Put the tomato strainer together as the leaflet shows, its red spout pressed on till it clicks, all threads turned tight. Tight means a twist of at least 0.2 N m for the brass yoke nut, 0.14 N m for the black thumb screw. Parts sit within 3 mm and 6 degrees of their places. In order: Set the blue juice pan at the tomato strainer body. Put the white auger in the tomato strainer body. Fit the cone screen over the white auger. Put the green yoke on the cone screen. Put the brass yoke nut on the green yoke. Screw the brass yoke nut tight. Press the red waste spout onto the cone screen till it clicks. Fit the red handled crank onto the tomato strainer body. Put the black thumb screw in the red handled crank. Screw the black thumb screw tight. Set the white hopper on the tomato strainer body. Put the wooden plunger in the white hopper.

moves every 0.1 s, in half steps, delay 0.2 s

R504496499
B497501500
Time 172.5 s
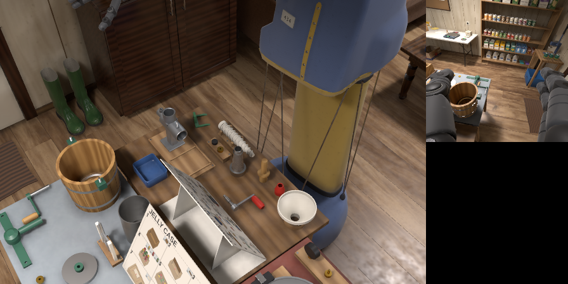C549 R385751617428530438433496575152t500408677i515590678m485590678e448798747

B488502499
B477503497
B466505496
B456507495
B448509495
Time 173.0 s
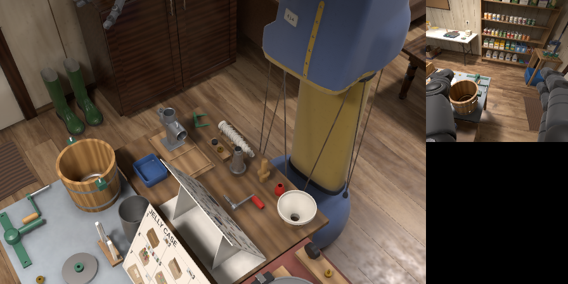C549 R393751624428530438434496575152t500408677i515590678m485590678e457798754

B442510494
B438510493
B436510493
B436510493
B439510493
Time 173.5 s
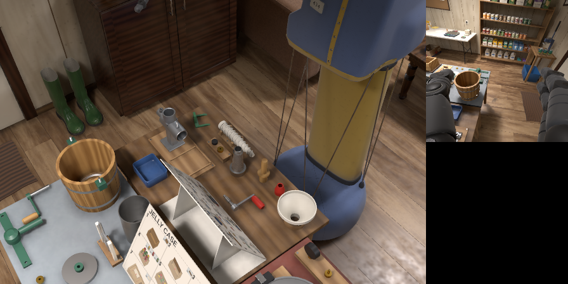C549 R419751647426530440436496577152t500408677i515590678m485590678e486798775

B443509493
B450508494
B459507495
B470505496
B482503498
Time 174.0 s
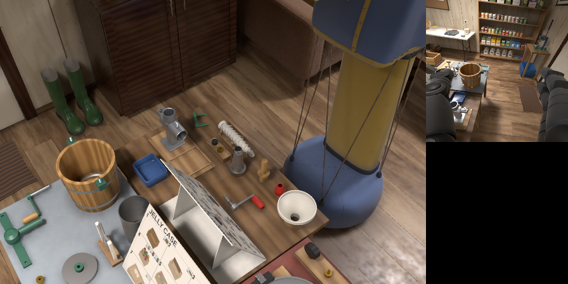C549 R444750668425530441438496578152t500408677i515590678m485590678e513798794

hold
hold
hold
hold
hold
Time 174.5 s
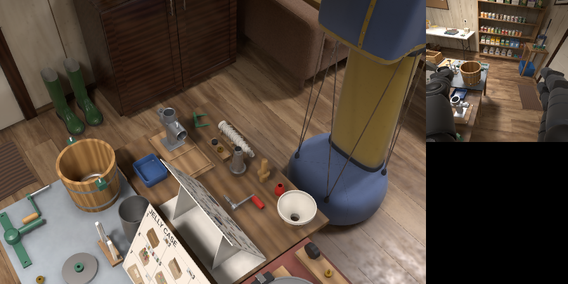C549 R447751671425530442438496578152t500408677i515590678m485590678e517798798

hold
hold
hold
hold
hold
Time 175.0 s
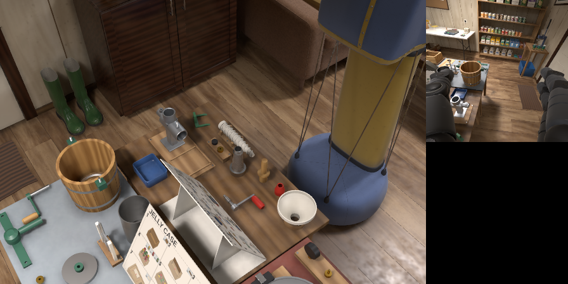C549 R447751671425530442438496578152t500408677i515590678m485590678e517798798

E498497
E485480
E467455
E453436
E455438
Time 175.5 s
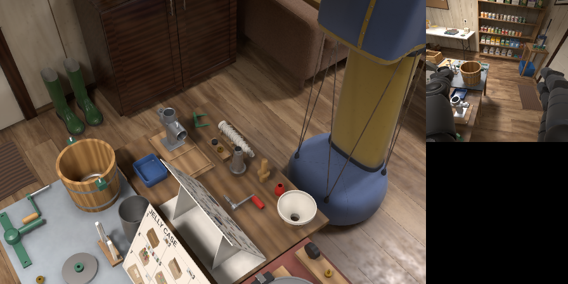C549 R447751671425530442438496578152t500408677i515590678m485590678e517798797

E470459
hold
hold
hold
hold
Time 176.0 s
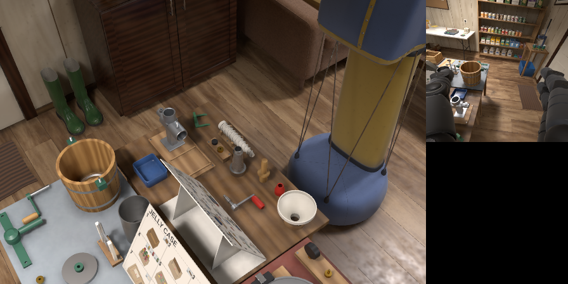C549 R447751671425530442438496578152t500408677i515590678m485590678e517798797

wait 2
R506516476t500506500i500494500m500494500e512506508
R508538451t500509500e508504505
R509552434501500498500t500508503i500494502m500494502e497508493
R509560424502500497500t500500499i500499500m500499500
R509564420503500495500t500501499i500497499m500497499
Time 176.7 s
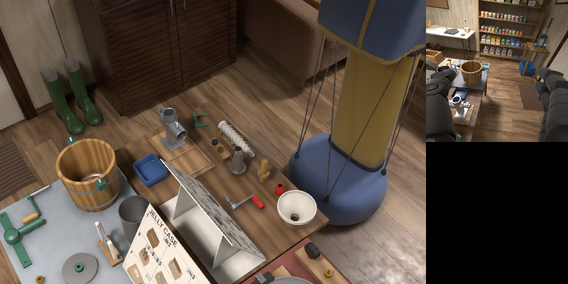C549 R448757664424531442438496578146t500416677i515584679m485584679e516795798

R511562421504498493500i500498499m500498499
R508548436505498492500t500503499i500497499m500497499
R507534452505498492500t500509503i500493502m500493502
R507528459504498493500t500522504i500483503m500483503
R507526459504500493500t500502500i500498500m500498500e471494474
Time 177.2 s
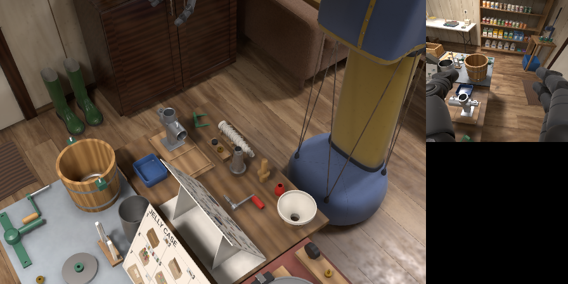C549 R449773645426537444438496579139t500419677i515580678m485580678e505782794

R506528461503500492500t500492497i500506498m500506498e474498466
R505528463505500492500i500509498m500509498
R504528464505500492500
R504526464505500492500
R505532460507500490500
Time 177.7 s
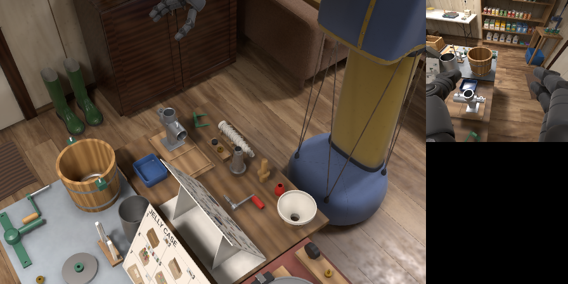C549 R449782635429544445438497578136t500420677i515578679m485578679e496784781

R504540450509500487500
R502546442512502486500
R502546442512502486500e461500424
R502542449509502487500e466462454
R502536456509502487500e467450466
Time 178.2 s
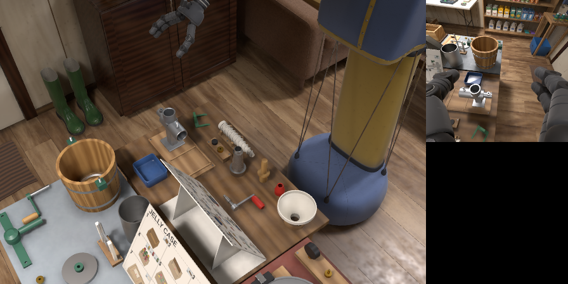C549 R449793622434555449438498578137t500419676i515579679m485579679e486790760

R501538458510500485500e469452463
R499542454511500483500e470456459
R497544450510500485500e473458454
R498552441512502482500e470462440
R495562435514502478500e471468424
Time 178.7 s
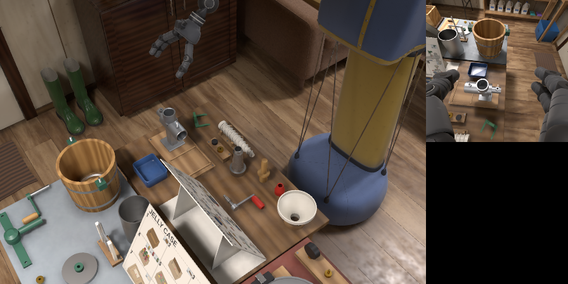C549 R449806609442568455438499579137t500419676i515579679m485579679e477777746

R492568428517500478500e471464416
R491570430517500478500e473458420
R488568430514502478500e476448420
R486570434514502478500e480448418
R485570435513502480500e485452409
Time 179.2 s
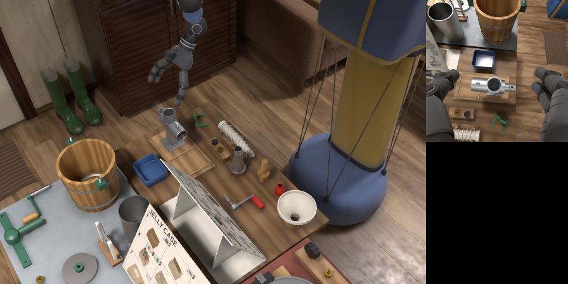C549 R446826591456584467439500580137t500419676i515579679m485579679e469765722

R483572434513502480500e490454402
R483574434512502482500e494452400
R481574435510500485500e500470402
R480570439508500488500
R483568441505500492500
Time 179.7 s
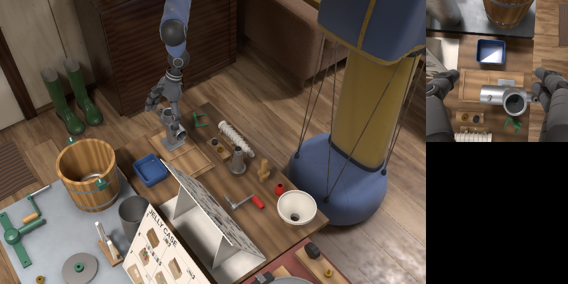C549 R440849571473594480441500581137t500419676i515579679m485579679e467753695

R487558451503500495500
R491542466
R498522482
R504506493499500502500
R506498499
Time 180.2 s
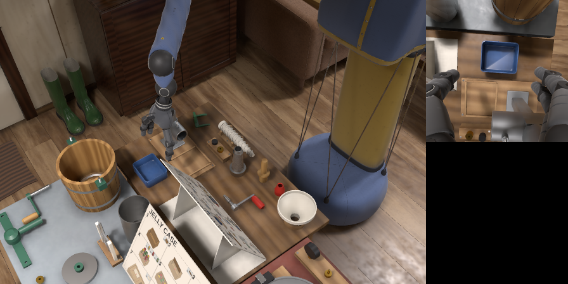C549 R436863560478596484441500581137t500419676i515579679m485579679e469759679

hold
hold
hold
hold
R506494499
hold
